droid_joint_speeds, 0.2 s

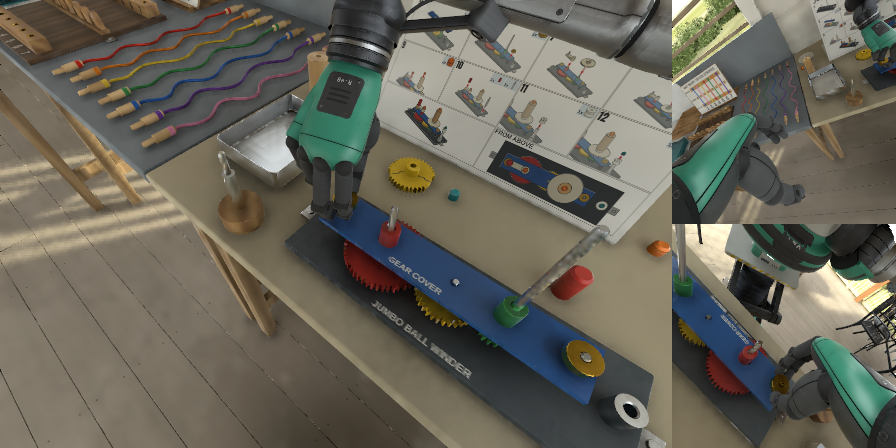R joints 111 23 -86 83 127 -97 -90, 469 -11 80, 2 -2 -100, -90 43 -3, 22, tips 15 27 124, 24 64 125, 6 65 126, -10 43 56, -22 42 51. L joints 123 89 -58 94 111 -103 -9, 421 443 304, -5 -8 -100, -90 44 1, 70, tips 15 -4 124, 24 -89 125, 6 -89 125, -10 -40 66, -22 -39 59. Torso joints 114. Base. Head 0 34. Camera 219 0 354, 61 0 -79, 0 -100 0

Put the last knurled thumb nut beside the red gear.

[-0.01, 0.03, -0.01, 0.05, -0.04, 0.04, -0.01, 0.93, 0.000, 0.010, 0.000, 0.000, -0.005, 0.000, 0.000, -0.005, 0.000, 0.000, 0.000, 0.000, 0.000, 0.000, 0.000, 0.00, 0.00, 0.00, 0.00, 0.00, 0.00, 0.00, 0.27, 0.000, 0.000, 0.000, 0.000, 0.000, 0.000, 0.000, 0.000, 0.000, 0.000, 0.000, 0.000, 0.000, 0.000, 0.000, 0.000, 0.000, 0.000, 0.00, 0.00, 0.00]
